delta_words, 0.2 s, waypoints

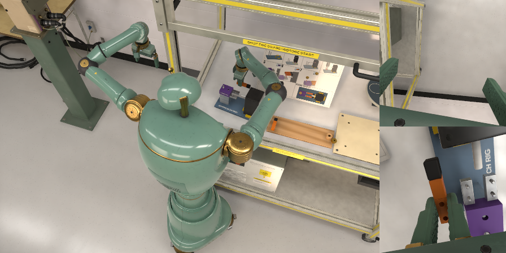R 183 1402 1163, 0 100 1, -47 1 -88, 13. L -308 1250 1204, 0 100 0, -89 0 45, 110. Base. Camera 1539, -6 84 54, 100 7 0

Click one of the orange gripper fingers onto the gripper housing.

R left 3 down 1 near 5 tipaway 0 close 7 L right 0 B500500500
